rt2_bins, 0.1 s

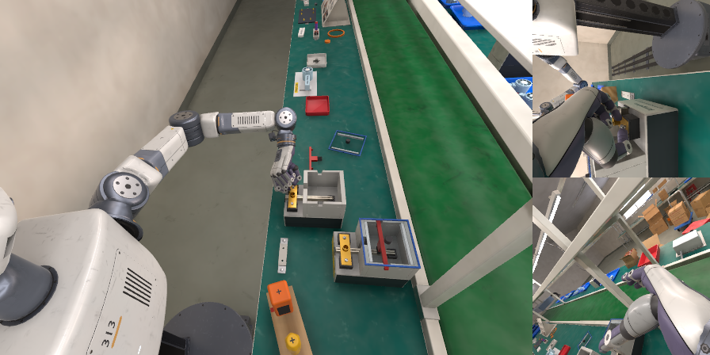R 555 -171 387, 20 97 -16, 98 -19 7, 96, tips 15 -12 123, 21 106 124, 4 106 125, -13 107 122, -28 104 102. L 475 365 94, 42 -53 -73, 79 62 0, 6, tips 17 -32 107, 18 -62 108, 7 -43 70, -10 -41 62, -22 -41 55. Camera 419 -144 774, -3 65 -76, 99 -10 -12

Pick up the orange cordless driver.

0 128 128 128 128 128 128 0 128 128 128 128 128 128 128 128 128 128 128 128 128 128 128 128 128 128 128 128 128 240 128 128 128 128 128 128 128 128 127 128 128 129 128 128 127
